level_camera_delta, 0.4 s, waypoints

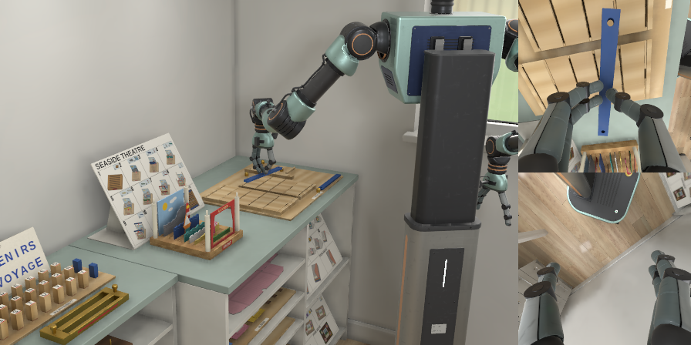R 780 813 1975, 0 100 0, -43 0 90, 126, tips 0 -75 146, 12 74 147, -12 74 147. L 19 748 2235, 2 100 0, 76 -1 -65, 4, tips 0 11 144, 12 -10 146, -12 -10 145. Base. Camera 882, 0 32 95, 100 0 0

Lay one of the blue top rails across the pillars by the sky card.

R499500501500500500500t500500500i500500500m500500500 L498501501500500500496t500491496i500506498m500505498 B508515609
